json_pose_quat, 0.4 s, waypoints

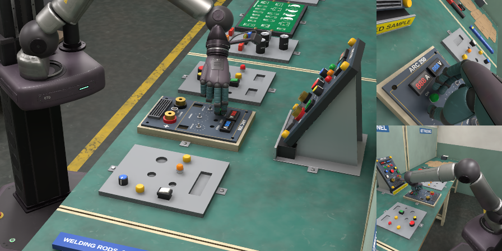R 568 299 47, 3 -5 -100, 79 -61 5, 26, tips 15 24 125, 24 65 125, 7 66 125, -10 40 65, -22 40 59. Base. Camera 1744 -600 870, -71 48 -51, 56 83 0
{"arm": {"position": [0.568, 0.299, 0.047], "rotation": [0.028, 0.898, 0.439, 0.002], "gripper": 0.026, "thumb": [0.015, 0.024, 0.125], "index": [0.024, 0.065, 0.125], "middle": [0.007, 0.066, 0.125], "ring": [-0.010, 0.040, 0.065], "little": [-0.022, 0.040, 0.059]}, "base": [0.000, 0.000, 0.000]}

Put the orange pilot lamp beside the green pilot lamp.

{"arm": {"position": [0.653, 0.173, 0.067], "rotation": [0.015, 0.784, 0.620, 0.003], "thumb": [0.015, 0.027, 0.125], "index": [0.024, 0.067, 0.125], "middle": [0.007, 0.067, 0.125], "little": [-0.021, 0.039, 0.060]}}
